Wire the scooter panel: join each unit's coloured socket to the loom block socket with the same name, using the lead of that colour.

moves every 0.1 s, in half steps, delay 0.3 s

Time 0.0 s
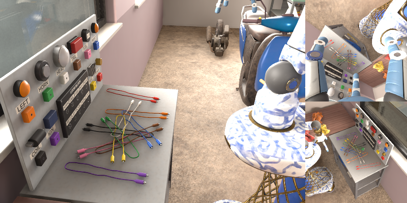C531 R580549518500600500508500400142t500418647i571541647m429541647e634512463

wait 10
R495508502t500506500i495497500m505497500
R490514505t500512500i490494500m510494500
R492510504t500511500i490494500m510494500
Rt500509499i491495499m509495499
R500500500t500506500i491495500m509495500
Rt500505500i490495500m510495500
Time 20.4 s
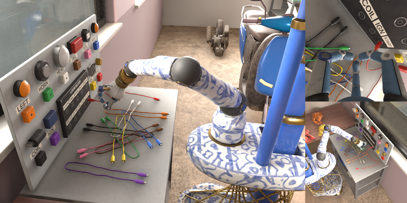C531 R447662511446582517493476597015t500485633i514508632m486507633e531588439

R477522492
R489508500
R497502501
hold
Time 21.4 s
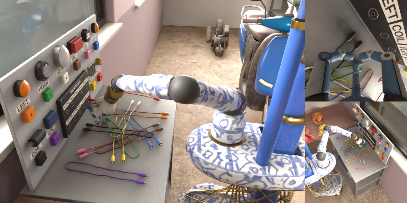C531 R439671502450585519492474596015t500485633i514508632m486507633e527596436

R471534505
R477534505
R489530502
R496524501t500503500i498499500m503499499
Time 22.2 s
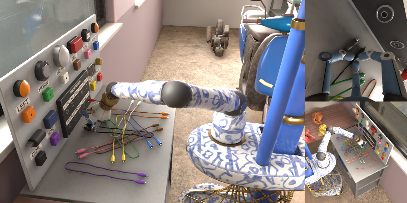C531 R433680502450585519492474596011t500487632i513507632m489507633e522602438

Ri499501500m499501500
Rt500500499i499500500m501499500
Rt500502498i494497498m505496497
R499510502
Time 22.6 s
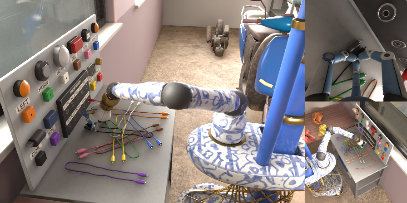C531 R434680502450585519493474596008t500492633i514508632m490507633e522603438

R499502502i494497498
R499494502
R499486502
R500478500t500504497i497498499m506496496
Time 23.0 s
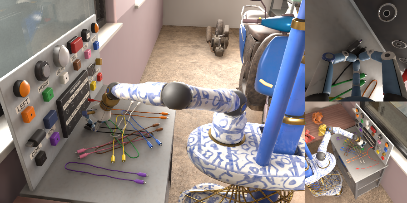C531 R434680502450585519492474596007t500492632i513507631m490506633e522603438

R500472500t500505497i497499499m506495496
R500470500i497498499m506495495
R500470500t500506497i497498499m507494495
R500470500t500506496i497498498m507494494
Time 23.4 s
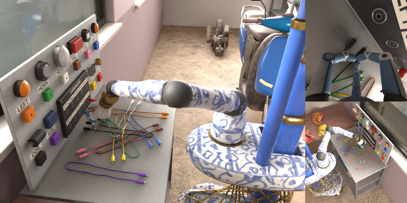C531 R434676502451585519492474596002t500492632i508505629m492506632e523601438

R500482500t500507495i496497497m508493493
R500494500t500508495i495497497m509492493
Ri494497496m510492492
Rt500509494i494496496m510492491
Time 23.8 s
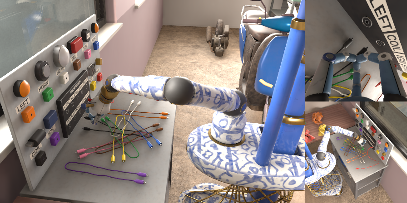C531 R434671502451585519492474596001t500493632i507504629m493507632e524598438

R500498500
R506494500
R515488501499496502500
R528476506501484504500e520466505
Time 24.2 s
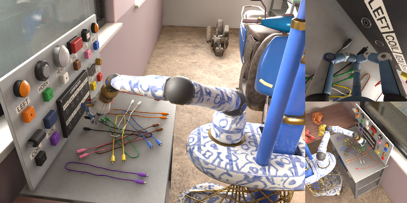C531 R434671502451585519492474596000t500493633i507505630m493507633e524598438

R533470509500476506500
R509476512500474506500t500510494i492495495m511491490
R478488514500478506500t500511492i491494493m513490488
R471498511501486504500t500510493i492495494m512490489
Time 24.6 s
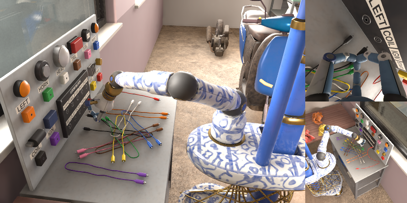C531 R438666503446583514484473595000t500493633i507505630m493507633e528591439

R479498505i493495495m511490490
R489500500
R496500501t500509493
hold
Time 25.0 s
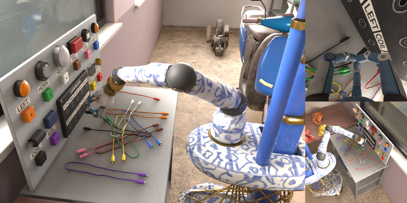C531 R434665505442581508474472592000t500494633i507505630m493507633e525590445

hold
hold
hold
hold
hold
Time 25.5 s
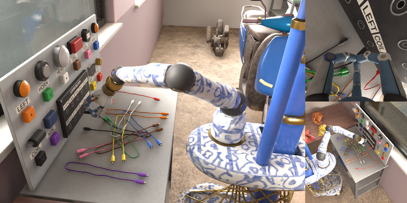C531 R433665505442581508474472593000t500494633i507505630m493507633e525590445

R497500501
R494498500499500502500
R492498499
R491498501499500502500
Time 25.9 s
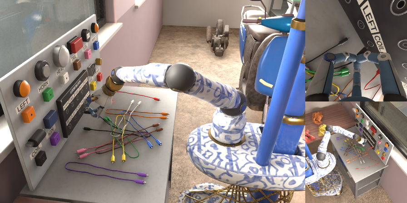C531 R433665505442581509474472593000t500494633i507505630m493507633e525590445

R491500501
R491500501
R491500501
R491498501
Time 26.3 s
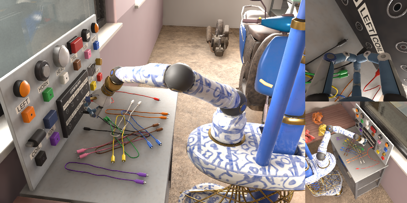C531 R431665505442581508475472593000t500494633i507505630m493507633e524590446

R491498501501498504500
R491500501502498507500
R487500502502500507500t500511492i491494493m513490488
R485500501500500506500t500512491i490494492m514489487
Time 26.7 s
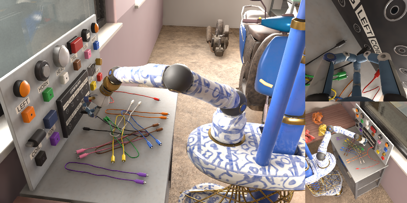C531 R430665505441580508474472592000t500493633i507505630m493507633e523591446

Rt500513490i489493490m516489485
Ri489493491
hold
hold
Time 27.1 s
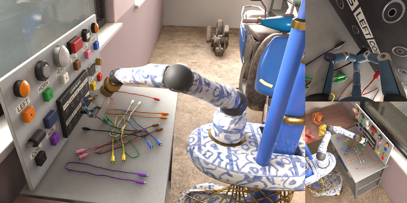C531 R429665505438578508475471592000t500493633i507504630m493506633e523591447

hold
hold
hold
hold
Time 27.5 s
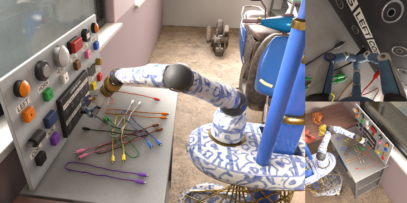C531 R429665505438578508475471592000t500493633i506504630m493506633e523591447

hold
hold
hold
hold
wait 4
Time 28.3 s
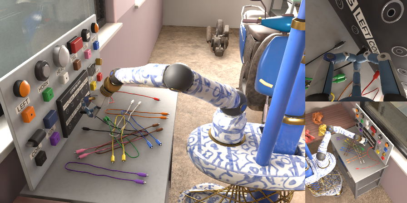C531 R429665505438578508475471592000t500493633i506504630m493506633e523591447

hold
hold
R487500502501500503500e492512497
R482500504
R476500502
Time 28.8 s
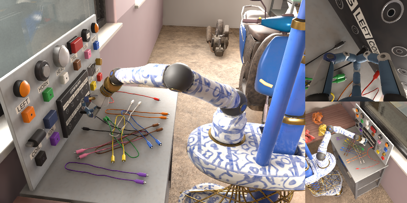C531 R429665505438578508475471592000t500493633i506504630m493506633e523591447

R473502503499500502500
hold
hold
R492500499
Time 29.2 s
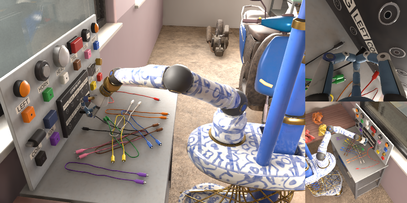C531 R427665506437577508476470592000t500492633i506504629m492505633e522592447

R501500498
R505500498
R509500499
Rt500512491i491494492m514490487
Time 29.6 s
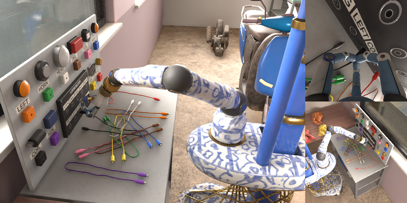C531 R427665506437577508476470592000t500492633i506504630m492506633e522592447

Rt500510493i492495494m513490489
R504498499t500511491i491494492m514489487
Rt500513491i489493491m516489486
R500498500t500513490i488492490m516488485
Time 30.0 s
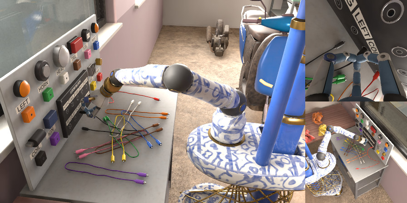C531 R428665505437577508476470592000t500494633i506505630m493506633e523591446

hold
Ri488492489m517488484
Rt500513489
R502500501
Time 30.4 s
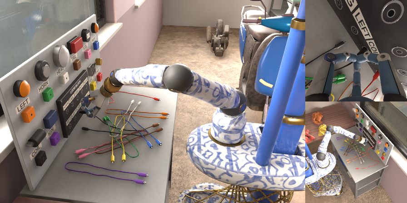C531 R428665505437577508476470592000t500494633i506505631m493507634e523591446

Rt500509492i491493492m513490488
R504498499t500500496i499498497m504495494
R506498500t500492499i506502501m495500498
Rt500491500i507503502m493501499
Rt500491501m492502501
Rt500496500m496502501
Rt500499500
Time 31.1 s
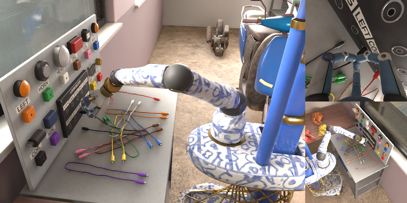C531 R429665505437577508476470592004t500490632i509505630m492505631e523591446

hold
hold
R503498499
R511494498500502500500
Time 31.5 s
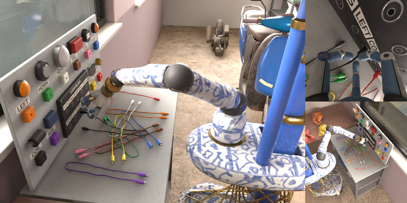C531 R429665505437577508476470592015t500484633i513507632m486508633e524590446

R521488495501506498500
R531492473499514491500
R539502450497526484500
R529518442498530482500e525534435
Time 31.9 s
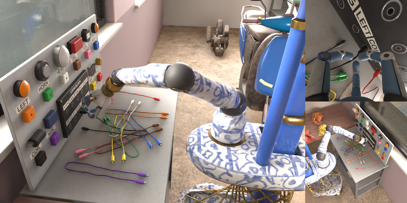C531 R431663505437577510477470593015t500484633i513507632m486508633e526589445

R512534447499530485500
R496538469500520489500
R490528492
R492514504
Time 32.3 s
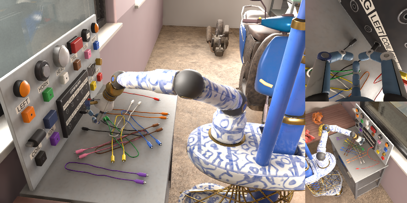C531 R437666496447583518490473596015t500484633i513507632m486508633e530591436

R497504501500500500500
R500500500
hold
hold
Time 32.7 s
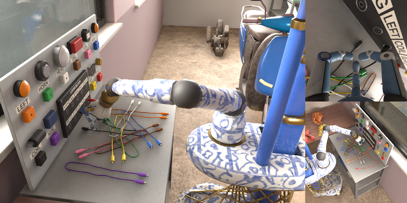C531 R436671494451585521496474596015t500484633i513507632m486508633e529598432

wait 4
R487512502
R475524506
R472534507
R478534503
R487530502
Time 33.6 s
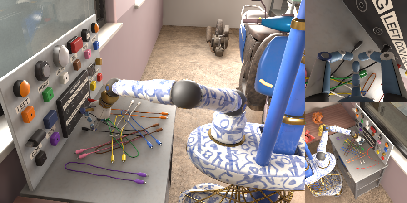C531 R434673494451585521496473596015t500484633i513507632m486508633e526600433

R496526501t500503500i498499500m502499500
R500516500t500506500i496498500m504498500e494512498
R500510500i499500500
R500512500t500505500i500500501m504497500
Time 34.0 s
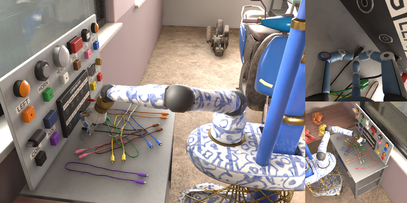C531 R430679495452585521496473596015t500484633i513507632m486508632e523604435

R502514501t500505500m504497500
Rt500505500i501500501m504497500
Rt500502498i498499499m503498498
Rt500504497i494497498m505496496
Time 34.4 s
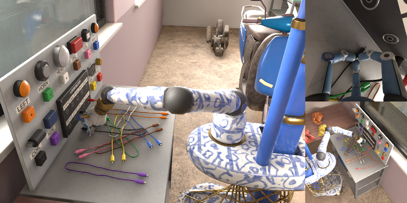C531 R430680495451584521496473596009t500490633i513508632m490506633e523605434

R499508502m505496496
R500502500
R500494500
R500484500
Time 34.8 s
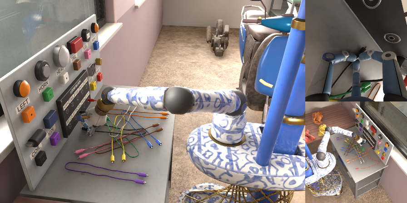C531 R430681495451584521496473596007t500492633i515508631m492505633e523605434

R499476502
R499472502t500505496i498498499m506495495
R500470500i498498499m507495495
R501468498t500506496i497498499m508494494
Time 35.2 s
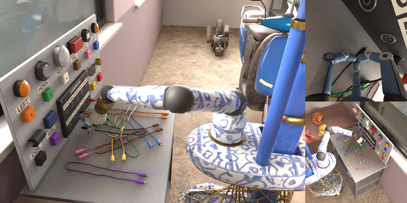C531 R430679495451585521496473596003t500492633i509506630m492506633e523604434

R500470500t500506496i497499499
R499482502
R500494500t500508495i496498497m509493492
Rt500506496i498498498m508493494
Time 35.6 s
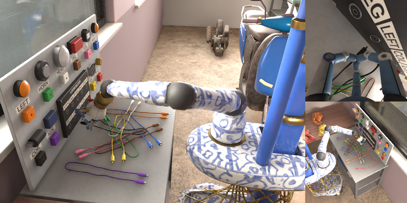C531 R430672495451585521496473596001t500493633i507504629m493506633e525600435

Rt500507495i497498498m509493493
Rt500508495i495497497m510492492
R501500498t500506496i498498499m508493494
R507494492t500507495i497498498m509492493e505502491
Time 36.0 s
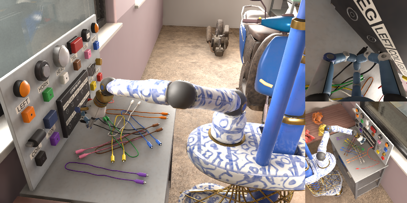C531 R430671495451585521496473596001t500493633i507505629m493507633e525600435

R514484484t500508494i495497496m511491491
R523466466497500501500t500510493i493496495m512491490
R531450449493498502500
R534438434485496505500
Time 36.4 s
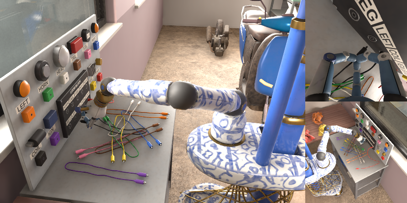C531 R431670493451585521496474596001t500493633i507505630m493507633e526600434

R536434423478496509500m513490489e564444487
R534436416473494510500t500511492i491494493m514489487e567446492
R531442411471494509500t500512490i490493491m516488485e564448499
R528450404469492508500t500513490i489493491e563452501
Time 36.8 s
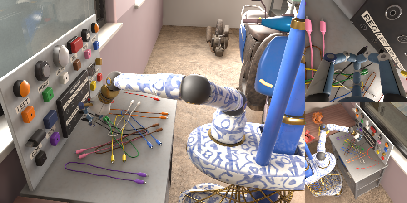C531 R437659481448584514494481598000t500494633i507505630m493507633e535593430

R525460399471492509500e559462502
R520478395472492507500e551472501
R517494392470492506500t500512492i491494493m514488487e540480499
R510510389470492506500t500510493i493495495m512490489e526488499
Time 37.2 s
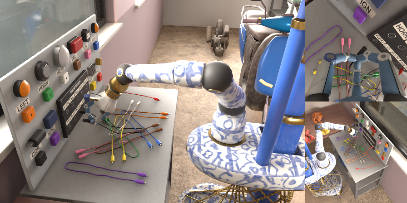C531 R444646458441580491490503599000t500494633i507505630m494507634e553580429

R499526394470492506500t500510492i492495494m513489488e508498496
R482544402470490506500e480514495
R462554416472490507500t500512491i490494492m515488486e455532490
R436552441475492506500t500513490i489493491m516487485e428550494
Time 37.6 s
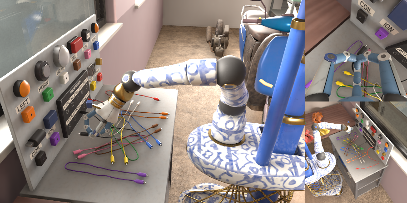C531 R446647437439575474485521597000t500494633i507505630m494507634e558577428

R416542466480494503500i488492490m517487484e415558502
R416526491t500513489e422552511
R427512504e438540514
R449504507e457528513
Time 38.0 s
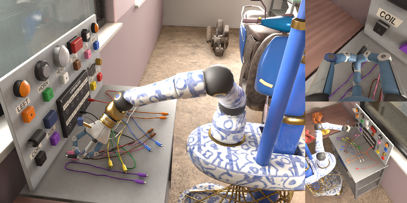C531 R434658420438565456478539589000t500494633i507505630m494507634e545587427

R468502508499500502500e474518508
R485500505t500512491i490494492m515488486
Rt500510492i492495494m512489488
hold
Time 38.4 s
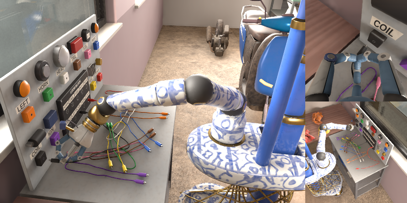C531 R422660421438564455477540589000t500494633i507505630m494507634e536593429

hold
hold
hold
hold
hold
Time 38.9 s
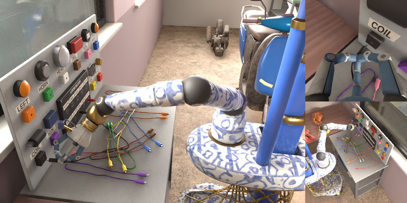C531 R422660421438564455477540589000t500494634i507505630m494507634e535593429

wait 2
R497498501496502499500
R493498502493504495500
R490498503492508493500
R491498501490510492500
R493498502489510494500
R492500504493508495500
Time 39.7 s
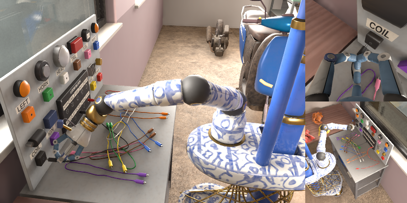C531 R421659422438564454480543588000t500494634i507505630m494507634e534593430

R493500502
R493500502
R493498502
R491498501
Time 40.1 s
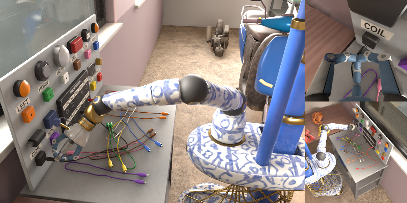C531 R419659422438564455487549586000t500494634i507505630m494507634e533594431

R489500500499504504500
R489500502499506508500t500511492m513489488
R488500504501508509500t500512491i490494492m515488486
R487500508501508509500t500513490i489493491m516487485
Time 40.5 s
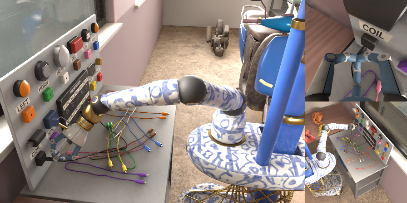C531 R418659422438564455487549586000t500494634i507505630m494507634e532594432

R487500506t500514489i488492490m517487484
R488500504501502503500
R488500504
hold
